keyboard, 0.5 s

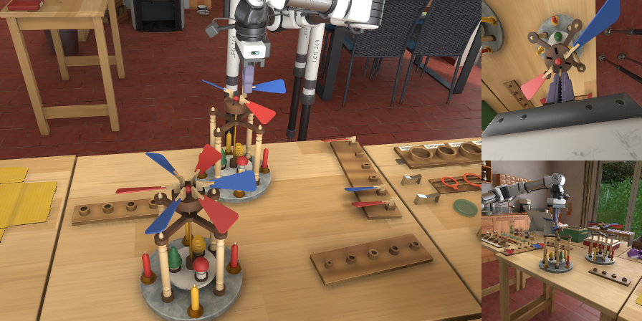R 35 424 870, 0 100 0, -18 0 98, 3. Base. Camera 703, 3 59 80, 100 -5 0

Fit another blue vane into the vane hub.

> f5 j1 x3
